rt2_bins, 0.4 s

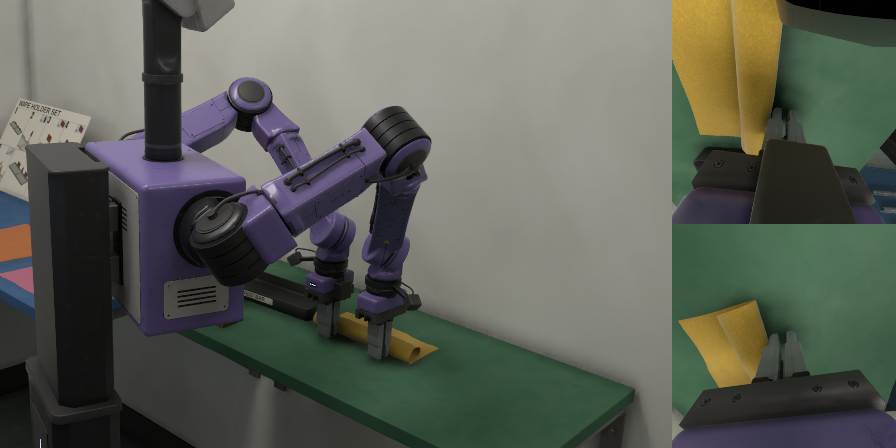R 450 -87 18, 0 0 -100, -96 -28 0, 10. L 410 43 18, 0 0 -100, -96 -29 0, 9. Base. Camera -409 -1341 724, 49 82 -29, 87 -50 5

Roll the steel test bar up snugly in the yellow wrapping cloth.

0 155 136 143 128 128 128 227 155 136 143 128 128 128 229 128 128 128
